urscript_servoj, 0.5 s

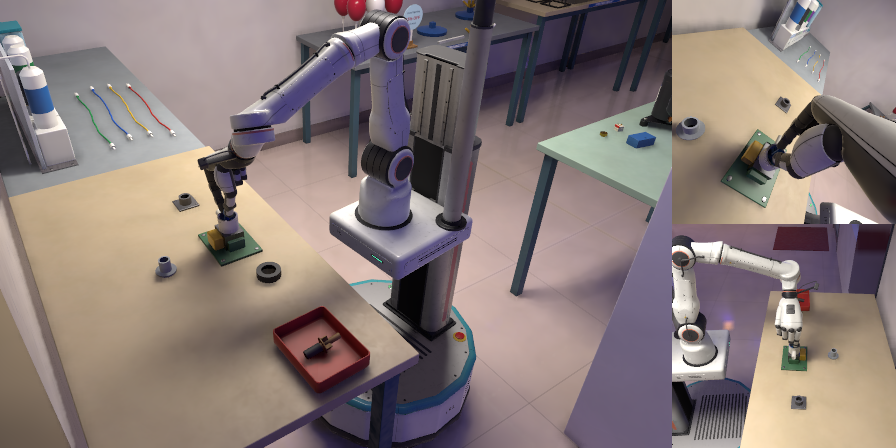R joints -3 1 111 -65 91 82, 516 -107 111, 1 0 -100, -6 -100 0, 0, tips 21 51 177, 23 80 179, 9 64 89, -15 61 80, -31 60 72. Torso joints 404. Base. Camera 1058 938 866, -54 -62 -57, -76 65 1
servoj([-0.0585, 0.0174, 1.9291, -1.1308, 1.5931, 1.4238])
rq_move(255)
set_thumb([0.021, 0.051, 0.177])
set_index([0.023, 0.080, 0.179])
set_middle([0.009, 0.064, 0.089])
set_ring([-0.015, 0.061, 0.080])
set_little([-0.031, 0.060, 0.072])
set_torso([0.404])
set_base([0.000, 0.000, 0.0000])

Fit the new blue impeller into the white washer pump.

servoj([-0.0778, 0.0313, 1.8697, -1.1566, 1.6655, 1.4974])
rq_move(242)
set_thumb([0.021, 0.044, 0.176])
set_index([0.022, 0.087, 0.178])
set_middle([0.009, 0.063, 0.091])
set_ring([-0.015, 0.060, 0.082])
set_little([-0.031, 0.059, 0.074])
